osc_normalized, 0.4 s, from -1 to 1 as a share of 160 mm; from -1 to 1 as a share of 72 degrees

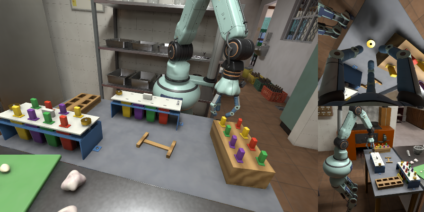R 310 269 84, 0 0 -100, 96 28 0, 43, tips 0 -30 146, 26 15 146, -25 15 146. Base. Camera 947 177 383, -86 -24 -45, -31 95 8

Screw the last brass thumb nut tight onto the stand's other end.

[-0.003, 0.000, -0.226, 0.004, -0.004, 0.003, 0.39, 0.000, 0.000, 0.000, 0.000, 0.000, 0.000, 0.000, 0.000, 0.000, 0.000, 0.000, 0.000]
